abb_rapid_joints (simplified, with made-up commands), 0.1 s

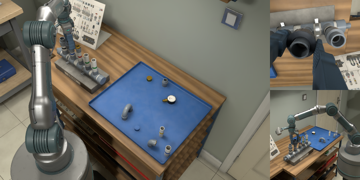R joints -42 38 73 1 69 65, 512 430 203, -1 0 -100, 40 92 0, 54. Torso joints 96. Base. Camera -138 -607 1209, 48 40 -78, 65 -76 1
MoveAbsJ [-41.5,37.6,73.1,0.5,69.4,64.7], v10, fine, tool0;
g_MoveTo 54.2;
Set_torso [96.0];
Set_base [0.0,0.0,0.0];

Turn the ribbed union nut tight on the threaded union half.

MoveAbsJ [-41.0,37.8,72.7,0.3,69.4,77.6], v40, fine, tool0;
